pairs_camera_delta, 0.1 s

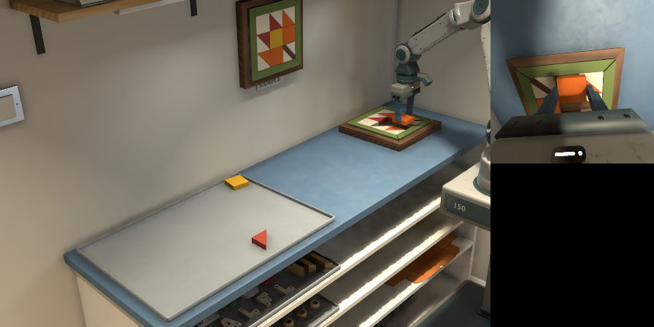R 554 -169 2175, 5 90 44, -73 33 -60, 54. Base. Camera 918, -5 -90 -44

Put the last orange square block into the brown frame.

position x=+0 y=+0 z=+0 rotation rx=+0.0 ry=+0.0 rz=-0.1 grip=-5 | base forward=-13 left=+0 turn_left=+0.0
